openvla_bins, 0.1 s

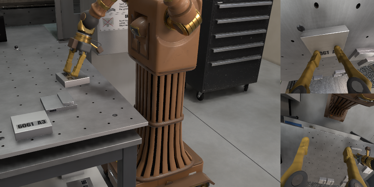R -253 -473 1492, -3 90 43, 44 40 -81, 100. L -269 -89 1263, -36 93 11, 66 34 -67, 41. Camera 511, 3 -90 -43

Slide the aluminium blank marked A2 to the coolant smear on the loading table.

128 128 128 128 128 128 255 115 123 137 128 128 128 108
